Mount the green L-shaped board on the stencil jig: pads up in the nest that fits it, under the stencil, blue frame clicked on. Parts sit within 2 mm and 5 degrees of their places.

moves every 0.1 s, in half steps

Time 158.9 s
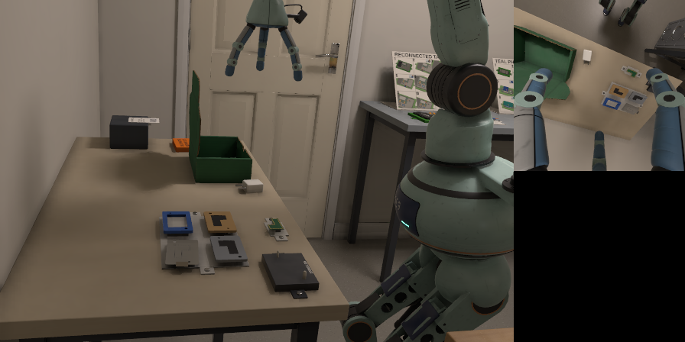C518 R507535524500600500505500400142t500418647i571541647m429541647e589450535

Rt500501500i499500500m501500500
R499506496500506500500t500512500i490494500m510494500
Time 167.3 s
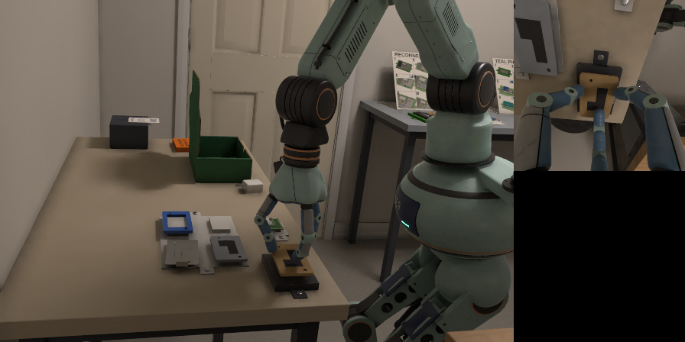C518 R523599443501600495598498479043t500466646i525519646m480511644e565478494

R501502501
R500504500
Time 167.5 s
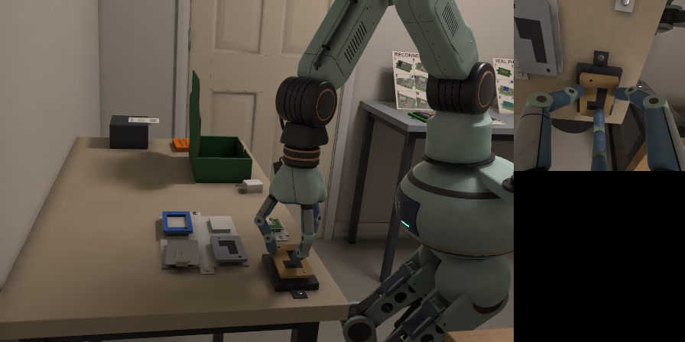C518 R523599443501600495598498479043t500466647i525519646m480511644e565478494

R500506500
R500510500
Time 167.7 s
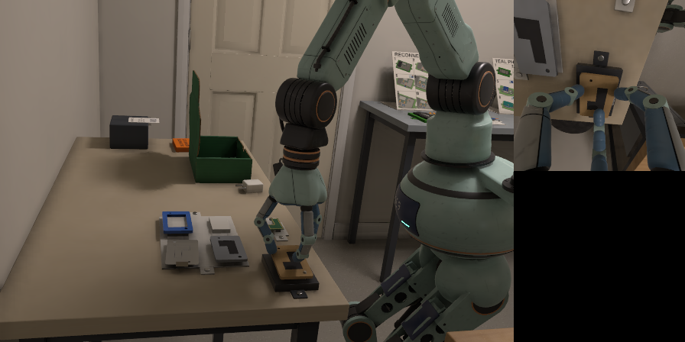C518 R523600443502600495598498479043t500466647i525519646m480511644e564478494

R500512500
R500514500
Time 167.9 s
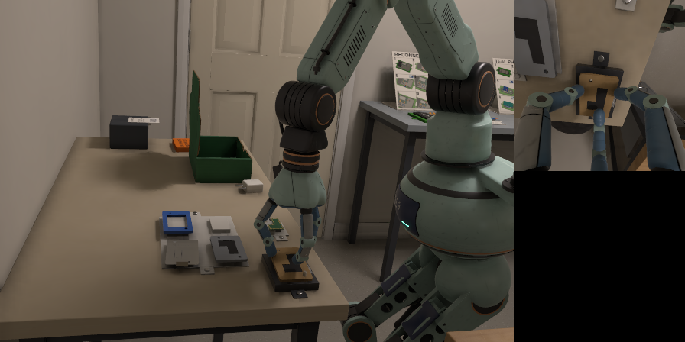C518 R523601443502600495598498479043t500466647i525519646m480511644e564479493

R500512500
R500508500
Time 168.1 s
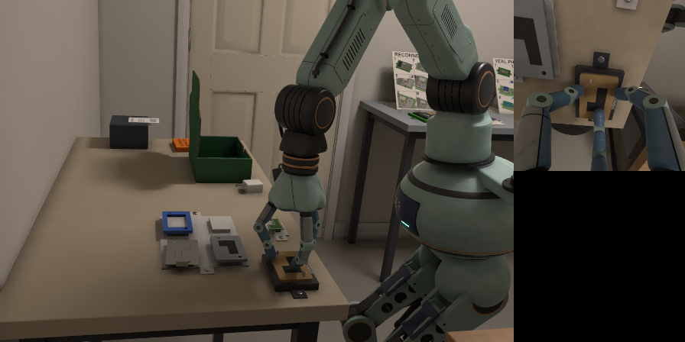C518 R523603443502600495598498479043t500466647i525519646m480511644e563480493

hold
hold
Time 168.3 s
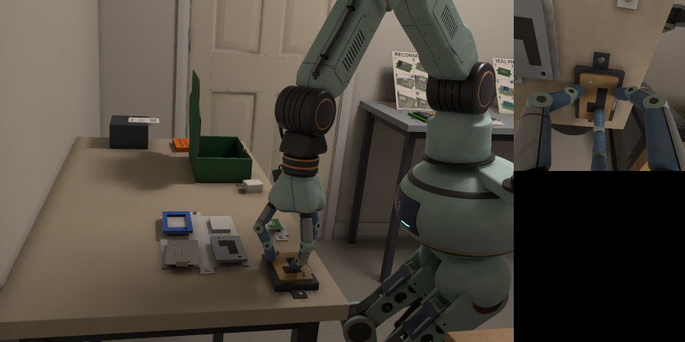C518 R523603443501600495598498479043t500466646i525519646m480511644e563480493

R500502500t500506498i495494498m499501500
Rt500500499i502497499m492505502
Rt500493500i509502501m485509503
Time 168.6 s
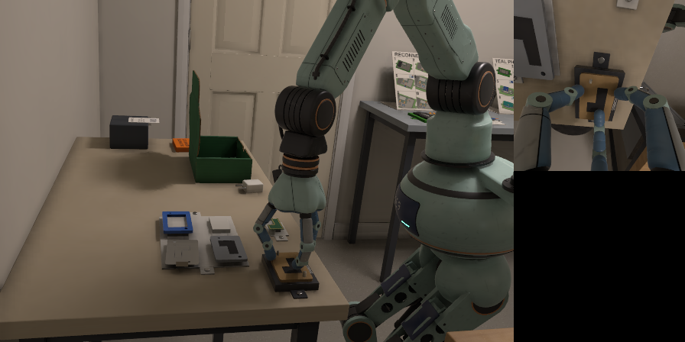C518 R523603443501600495598498479047t500465646i526519646m476514645e563480493

Rt500491501i512503501m484509503
Rt500490501i511504501
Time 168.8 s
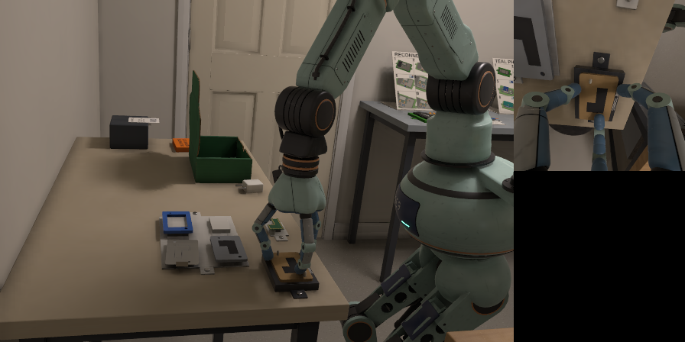C518 R523603443501600495598498479062t500459647i534521647m468518646e563480493

Rt500495500i506502500
Rm494504501
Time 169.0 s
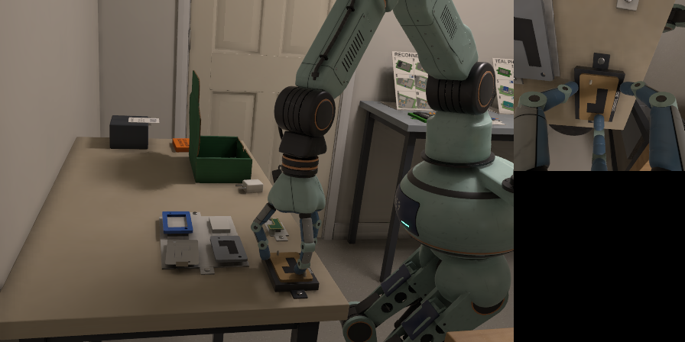C518 R523603444501600495598498479067t500456647i538522647m467518646e563480493

Rm493505500
R501498499m492506500
R501496499m491506500
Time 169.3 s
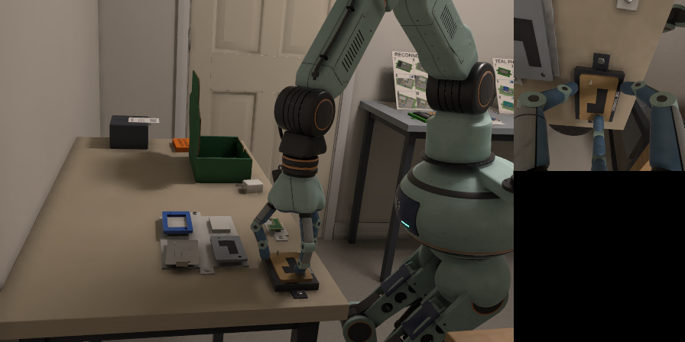C518 R523603444501600495598498479070t500456646i538522647m464519646e563480493

R501486499m491507501
R501472501m494507501
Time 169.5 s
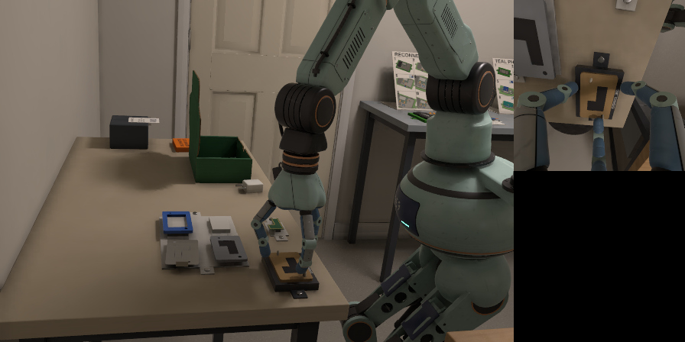C518 R523602443501600495598498479073t500456646i538522646m460521646e564479493

R500468514500506500500
R497474537501518501500m502499500
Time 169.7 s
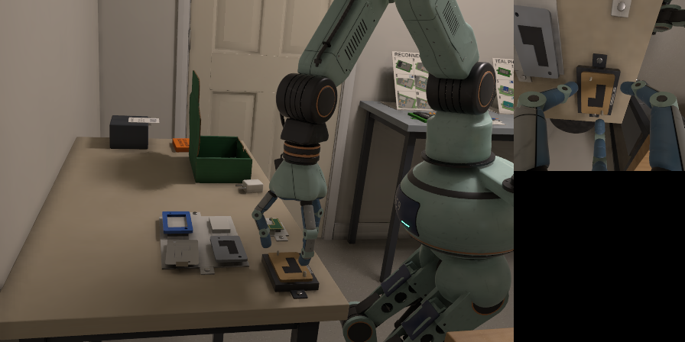C518 R523598446501600495597498475076t500456646i538522646m457526647e565477495

R493484565503532500500m504497500
R490492596503546500500m505496500
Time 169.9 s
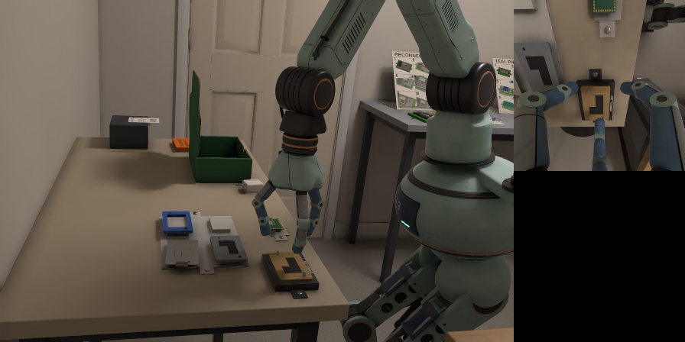C518 R522596454500600496592498462073t500456646i538522646m460524647e566473499

R488500614504554501500
R488504620506556500500
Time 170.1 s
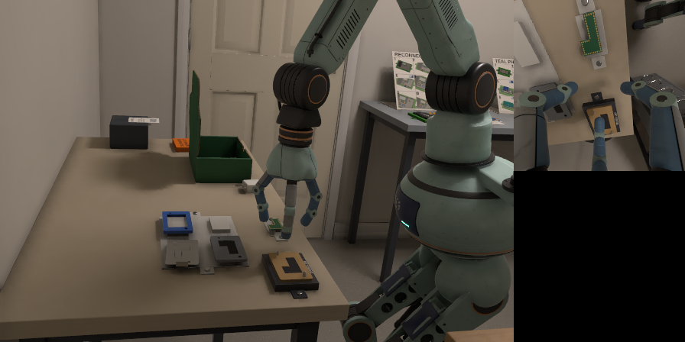C518 R521596467499600497582499443072t500456646i538522646m462522647e566470505

R490508605504550499500
R492514578504538499500
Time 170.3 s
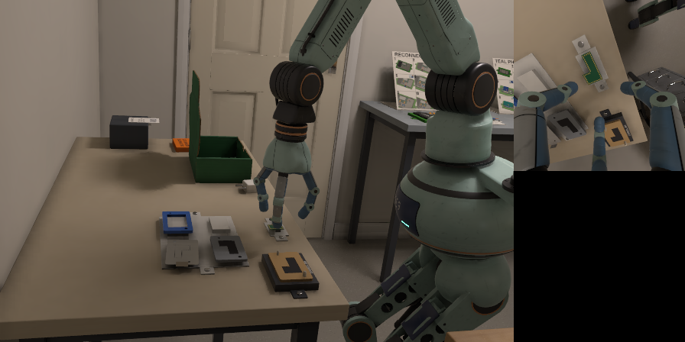C518 R520597476499600498573499432071t500456646i538522646m462522647e565468510

R495516547504524499500
R498512521
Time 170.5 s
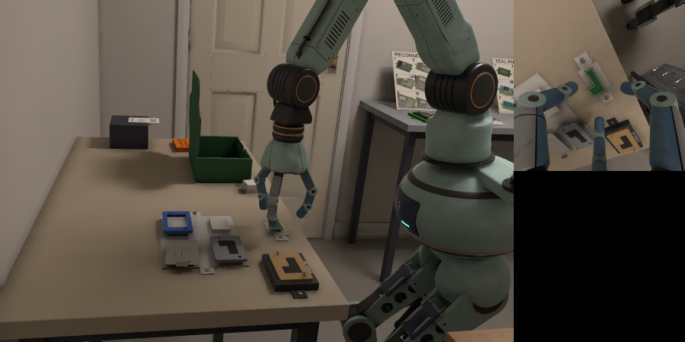C518 R520599482500600500565500424071t500456646i538522646m462522647e564468512

R500508506
R500504500500500500500
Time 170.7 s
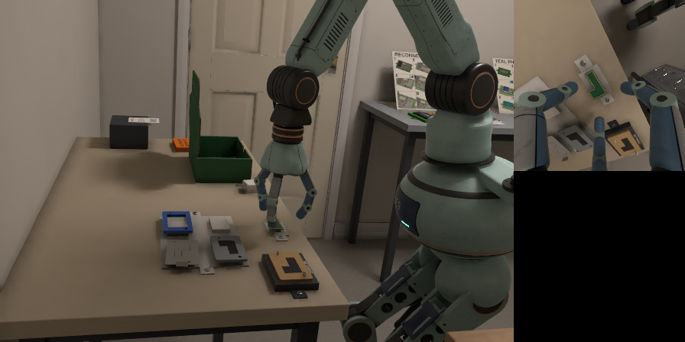C518 R520600482500600500565500424071t500456646i538522646m462522647e564468512

hold
hold
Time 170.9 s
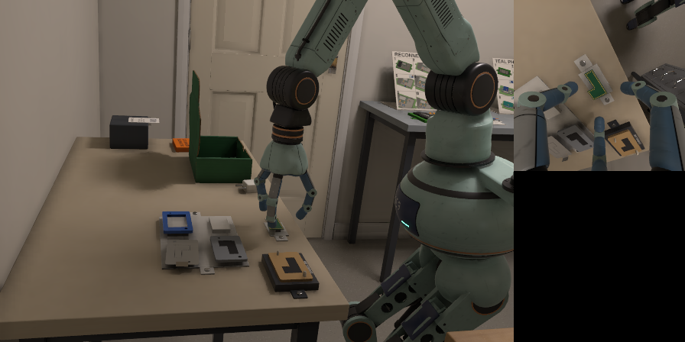C518 R520600482500600500565500424071t500456646i538522646m462522647e564469512

R497508500t500506500i495497500m506497500
R497518500t500512500i490494500m511494500
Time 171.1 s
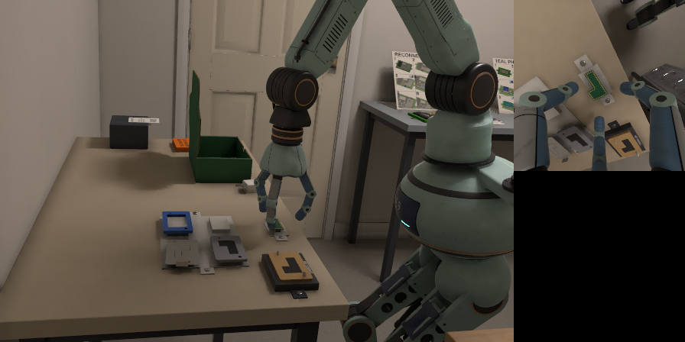C518 R519601482500600500565500424066t500459647i536521647m465521647e563469512

R497520500t500512500i490494500
R497516500t500512500i490494500m511493499
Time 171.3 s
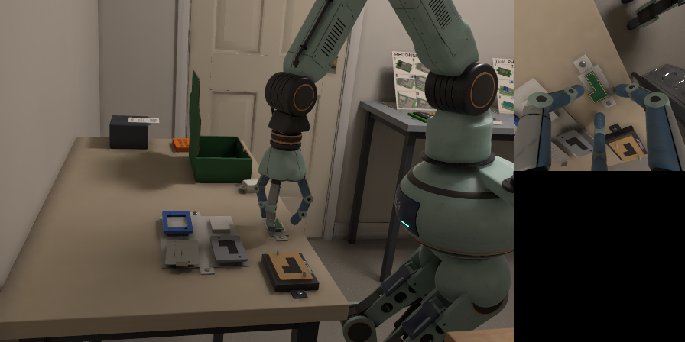C518 R519603482500600500565500424050t500467646i529517647m472517647e562470511

R499512501t500512500i490494500m510494499
R499510501t500502500i497499500m503498499
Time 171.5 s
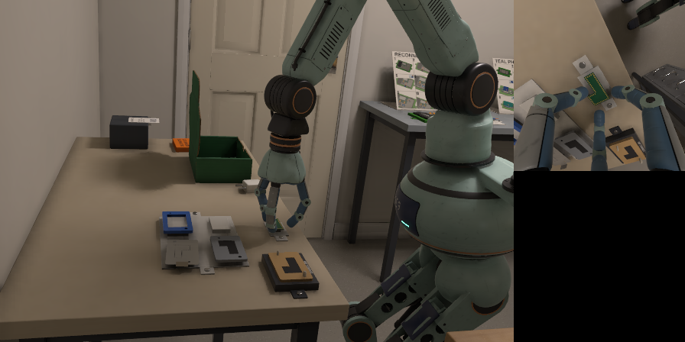C518 R519604482500600500565500424037t500474647i524514647m477513646e561471511

R500506500t500505498i493496497m508496497
Rt500501500i499499500m501500500
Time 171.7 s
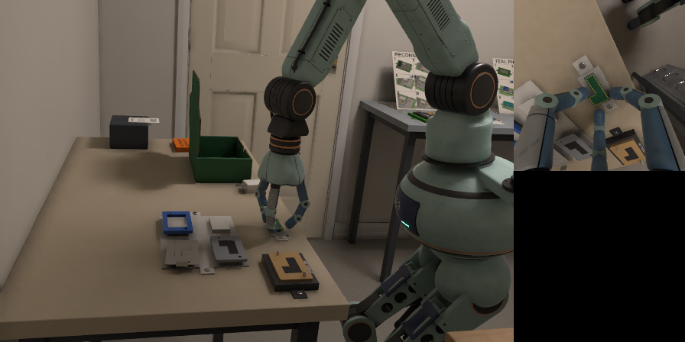C518 R519605482500600500565500424033t500475646i521513645m480512645e561472511

Rt500506499i495497499m505497499
Rt500507498i493496498m506496498
